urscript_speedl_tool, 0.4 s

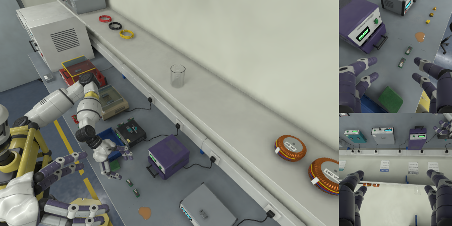R -276 667 279, 75 49 44, -54 8 84, 202, tips 29 -117 235, 29 116 235, -29 116 235, -29 -116 235. L -313 1217 636, 54 81 -21, -38 1 -93, 120, tips 29 73 235, 29 -73 235, -29 -73 235, -29 72 234. Camera 1350, 0 73 68, 100 0 0

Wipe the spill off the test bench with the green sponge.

speedl(in_tool([0.000, 0.000, 0.000, 0.00, 0.00, 0.00]), a=5) # right
rq_move(0) # right
set_thumb([0.000, 0.000, 0.000]) # right
set_index([0.000, 0.000, 0.000]) # right
set_middle([0.000, 0.000, 0.000]) # right
set_ring([0.000, 0.000, 0.000]) # right
speedl(in_tool([-0.113, -0.004, -0.046, -0.35, -0.13, 0.56]), a=5) # left
rq_move(103) # left
set_thumb([0.000, 0.000, 0.000]) # left
set_index([0.000, 0.000, 0.000]) # left
set_middle([0.000, 0.000, 0.000]) # left
set_ring([0.000, 0.000, 0.000]) # left
